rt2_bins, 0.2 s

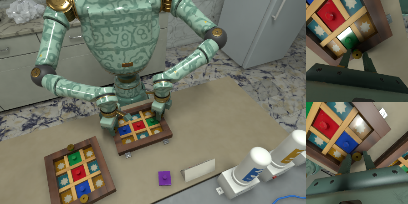R 468 -116 50, 0 0 -100, 90 -43 0, 36. L 437 108 51, -1 1 -100, -77 64 1, 36. Base. Camera 971 -65 761, -65 16 -74, 24 97 1

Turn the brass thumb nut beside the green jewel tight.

0 128 128 127 128 128 130 255 127 128 129 128 127 131 255 128 128 128
